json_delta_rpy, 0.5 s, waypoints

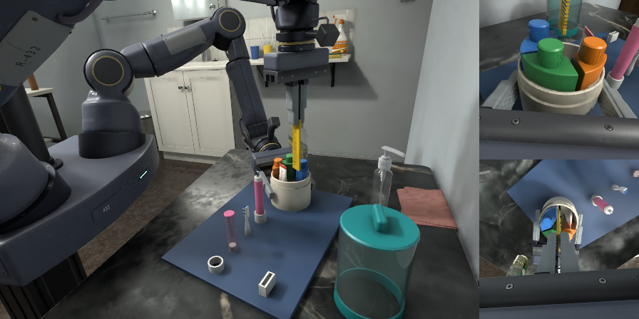R 524 74 210, 0 0 -100, -80 -59 0, 3. L 513 92 42, 42 -87 -26, -90 -43 0, 89. Base. Camera 526 -466 365, -20 89 -41, 98 18 -8

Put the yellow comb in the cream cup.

{"right": {"position": {"x": 0.1, "y": -1.5, "z": -36.2}, "rotation": {"roll": -0.1, "pitch": 0.1, "yaw": -0.2}, "grip": 0.00}, "left": {"position": {"x": 0.2, "y": 0.1, "z": 0.1}, "rotation": {"roll": 0.0, "pitch": 0.1, "yaw": 0.0}, "grip": 0.74}, "base": {"forward": -0.2, "left": -0.2, "turn_left": 0.0}}
